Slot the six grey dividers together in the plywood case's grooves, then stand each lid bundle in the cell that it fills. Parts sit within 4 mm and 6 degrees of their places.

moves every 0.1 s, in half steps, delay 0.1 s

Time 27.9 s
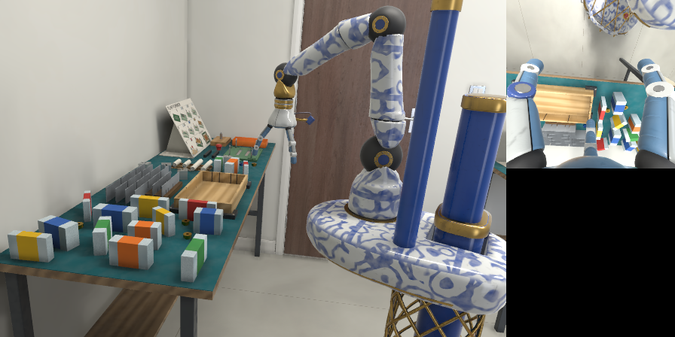C516 R525571560500600500446500416142t500418647i571541647m429541647e584472516

hold
R500494500t500506500i495497500m505497500
R500488500t500512500i490494500m510494500
R500488500i490494500m510494500
R500492500t500509499i491495499m509495499
Rt500506500i491495500m509495500
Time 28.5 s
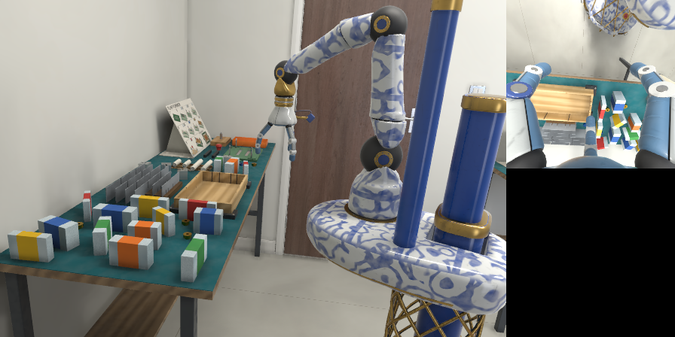C516 R525569560500600500446500416124t500430647i561535647m439535647e585472516

R500500500t500506500i490495500m510495500
Rt500506500i490494500m510494500
R500500500t500507500i490494500m510494500
R500490500t500507500i490494500m510494500e500490500
R500472500t500508500i490494500m510494500e500472500
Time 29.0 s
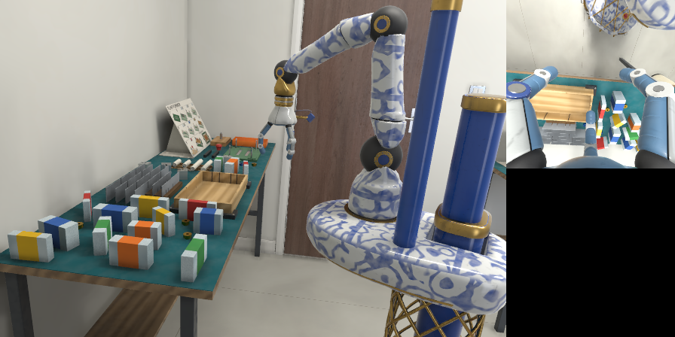C516 R525569560500600500446500416096t500439647i547527647m453527647e585472516

R500456500t500508500i490494500m510494500e500458500
R500450500t500509500i490494500m510494500e503454500
R500450500t500509500i489494500m511494500e503456500
R500456500t500509500i489494500m511494500e500458500
R502472501t500512500i489494500m511494500e494462500
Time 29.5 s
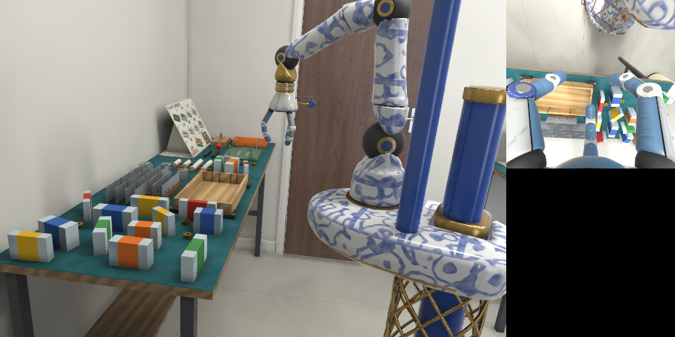C516 R525556560500600500446500416062t500454647i531518647m469518647e586461516

Rt500512500i489494500m511494500
Rt500512500i489494500m511493500
Rt500512500i495497500m505497500
Rt500512500i495497500m505497500
Rt500512500
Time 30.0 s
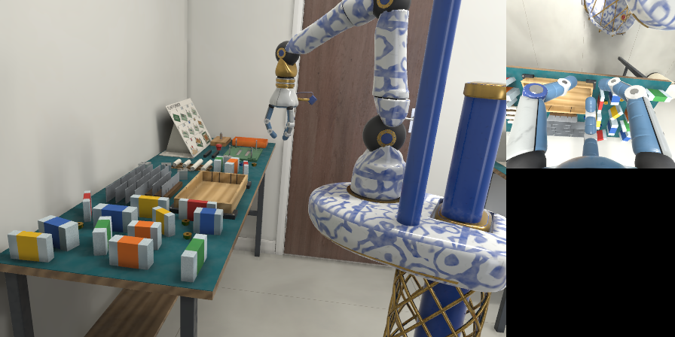C516 R526555560500600500446500416031t500472647i519511647m481511647e585458516

Rt500503498i493496497m507496497
Rt500501500i499499500m501499500 B502498504
Rt500502499i499499499m501499499 B505495511
Rt500513496i487492493m513493493 B510491521
Rt500523489i475485482m525485482 B515487530
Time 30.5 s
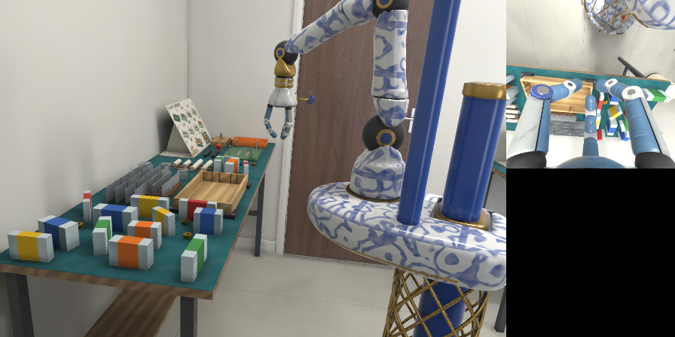C516 R524555560500600500448500415022t500478646i515509646m485508646e585458517

Rt500500501i503502501m497502501 B520483540
Rt500493505 B524480549
Ri510508506m490508506 B529476557
B532473563
Rt500499500 B536471570
